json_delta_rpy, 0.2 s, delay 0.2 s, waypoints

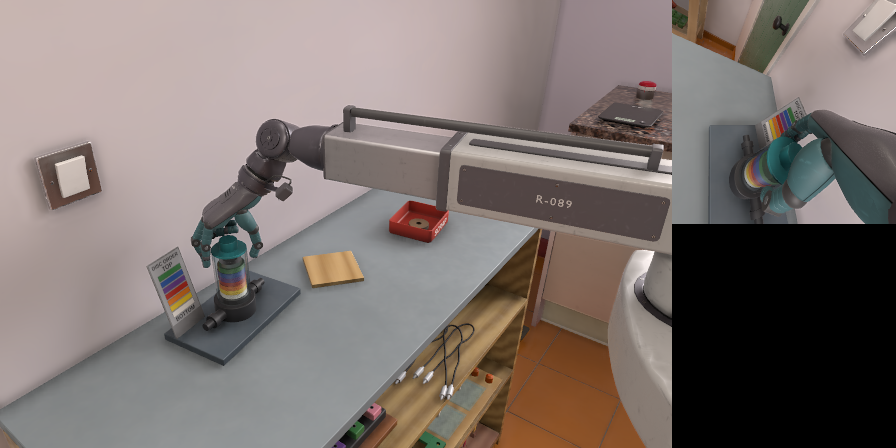R 776 -38 1000, 0 -2 -100, 83 56 -1, 71, tips 15 5 122, 24 90 122, 6 91 123, -8 31 78, -18 32 70. Base. Camera 328 713 1535, 27 -83 -48, -95 -31 -1

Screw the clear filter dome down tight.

{"arm": {"rotation": {"roll": 1.2, "pitch": 0.3, "yaw": 49.4}, "grip": 0.64, "thumb": {"thumb_x": 0.0, "thumb_y": 3.5, "thumb_z": 0.0}, "index": {"index_x": 0.0, "index_y": -10.0, "index_z": 1.0}, "middle": {"middle_x": 0.0, "middle_y": -5.0, "middle_z": 0.0}, "ring": {"ring_x": -0.1, "ring_y": -0.8, "ring_z": -1.4}, "little": {"little_x": 0.4, "little_y": 0.0, "little_z": 0.1}}, "base": {"forward": -0.3, "left": -0.1, "turn_left": 0.0}}
